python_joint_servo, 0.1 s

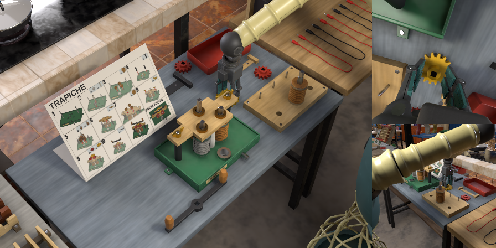R joints 112 27 54 100 -73 -62 -19, 749 -63 21, 0 1 -100, 99 -14 0, 52. Torso joints 582. Base. Camera 43 1128 1407, 40 -52 -75, -80 -61 0
arm.servo_j([1.953, 0.468, 0.934, 1.748, -1.277, -1.076, -0.336])
arm.gripper.move(0.052)
torso.move(0.582)
base.move(0.000, 0.000, 0.000)

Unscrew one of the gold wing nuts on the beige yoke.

arm.servo_j([1.963, 0.469, 0.936, 1.750, -1.269, -1.082, -0.339])
